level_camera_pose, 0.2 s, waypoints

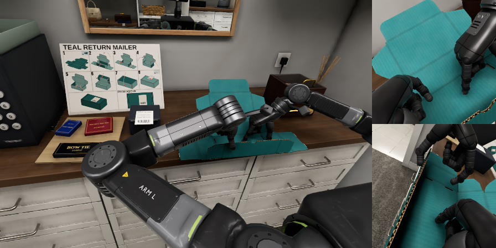R 303 469 574, 0 99 -14, -100 0 -1, 55, tips 13 0 125, 13 95 127, 6 45 63, -10 43 56, -22 42 51. L 185 429 524, 26 96 5, 3 5 -100, 45, tips 14 -5 119, 15 -87 119, 6 -43 74, -10 -40 66, -21 -39 60. Base. Camera 485, 3 58 82, 100 -6 0
R576617393500599486400500499055t500500500i500500500m500500500r500500500l500500500 L546607381526596505503505400045t500500500i500500500m500500500r500500500l500500500 B500500500

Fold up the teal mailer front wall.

R576621393500599484400500499040t503509501i502490501l500500499 L546608381527596503502502400036t499491500i500499502
